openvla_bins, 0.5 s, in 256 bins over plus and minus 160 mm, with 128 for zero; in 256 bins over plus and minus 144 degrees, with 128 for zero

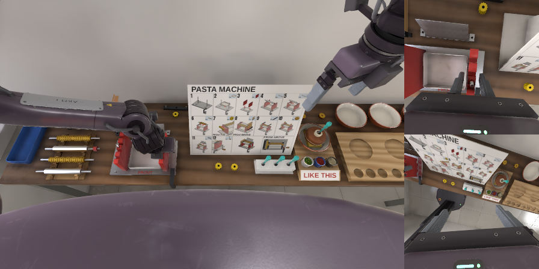R 277 -81 411, 0 45 89, 94 -31 16, 110. L -145 54 725, 0 20 98, 100 1 0, 34. Base. Head 0 63. Camera 768, 0 -45 -89

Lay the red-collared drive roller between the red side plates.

128 128 128 128 128 128 255 128 117 106 128 128 128 79 128 128 128 128 128
